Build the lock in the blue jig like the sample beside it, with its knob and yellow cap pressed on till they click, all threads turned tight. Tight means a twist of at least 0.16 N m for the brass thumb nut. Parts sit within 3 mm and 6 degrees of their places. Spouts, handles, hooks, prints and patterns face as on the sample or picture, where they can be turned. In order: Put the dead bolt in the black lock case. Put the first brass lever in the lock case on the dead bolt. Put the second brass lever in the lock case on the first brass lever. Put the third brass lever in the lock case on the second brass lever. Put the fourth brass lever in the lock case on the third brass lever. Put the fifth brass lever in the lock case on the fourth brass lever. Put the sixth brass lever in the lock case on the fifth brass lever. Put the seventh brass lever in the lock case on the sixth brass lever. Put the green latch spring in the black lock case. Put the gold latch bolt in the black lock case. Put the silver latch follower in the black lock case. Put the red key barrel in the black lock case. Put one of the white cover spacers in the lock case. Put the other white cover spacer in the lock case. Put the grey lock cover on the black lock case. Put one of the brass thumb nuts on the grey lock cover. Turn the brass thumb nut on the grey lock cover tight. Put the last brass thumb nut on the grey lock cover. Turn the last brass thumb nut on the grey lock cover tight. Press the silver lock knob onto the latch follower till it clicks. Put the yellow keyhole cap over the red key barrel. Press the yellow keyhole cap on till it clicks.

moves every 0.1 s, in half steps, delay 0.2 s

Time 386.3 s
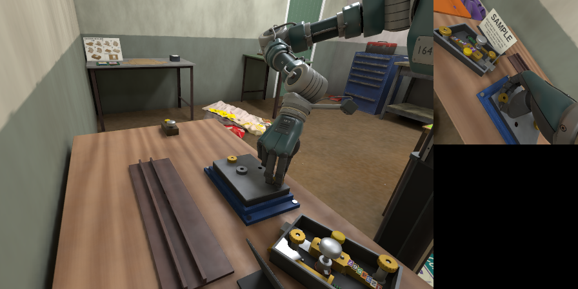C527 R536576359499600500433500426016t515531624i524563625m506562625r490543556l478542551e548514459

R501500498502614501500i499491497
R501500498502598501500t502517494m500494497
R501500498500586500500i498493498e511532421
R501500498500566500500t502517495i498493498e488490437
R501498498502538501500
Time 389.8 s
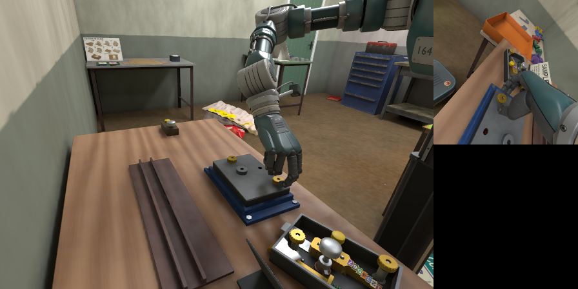C527 R536574359499600500545501411031t515524625i524570625m507569625r490540566l479539560e540499452

R503498497502380501500e489498391
R503500499502380501500
R503498499501380503500e498486394
R502500501501380503500e501474402
R501500503503380503500
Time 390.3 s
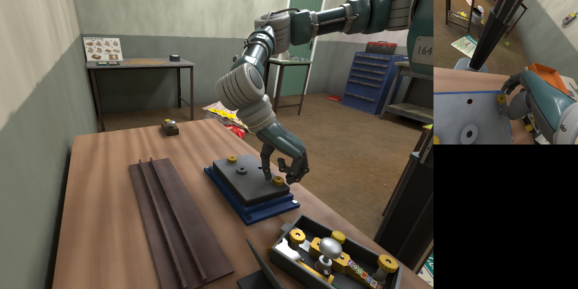C527 R536574358500600499600500499031t515524625i524570625m507569625r490540566l479539560e537503428

R500500500503380503500e506466423
R502504501501380503500
R499506502501384503500
R502506501501422503500
R500502500502466501500
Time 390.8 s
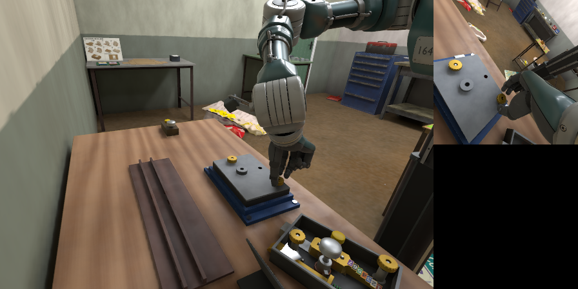C527 R537574358500600499552501585031t515524625i524570625m507569625r490540566l479539560e538496409

hold
hold
hold
R504502500499500502500t500506500i500496501m500496501
R503504499499498502500
